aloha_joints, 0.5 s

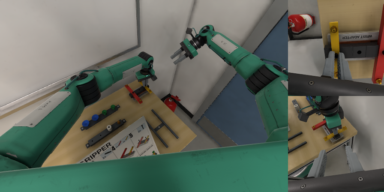R joints 67 36 -65 52 -61 84 -91, 727 -252 229, -11 76 -64, 99 15 1, 40. L joints 67 -7 -87 38 -110 76 -115, 695 -74 62, 0 0 -100, -31 95 0, 8. Torso joints 802. Base. Camera 129 -10 742, 57 -6 -82, -10 -99 0
[1.169, -0.128, -1.515, 0.672, -1.912, 1.318, -2.001, 0.07, 1.162, 0.627, -1.137, 0.906, -1.064, 1.470, -1.581, 0.36, 0.802, 0.000, 0.000, 0.000]

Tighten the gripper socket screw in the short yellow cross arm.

[1.181, -0.126, -1.556, 0.674, -1.869, 1.303, -2.615, 0.21, 1.162, 0.628, -1.137, 0.909, -1.064, 1.469, -1.580, 0.36, 0.802, 0.000, 0.000, 0.000]
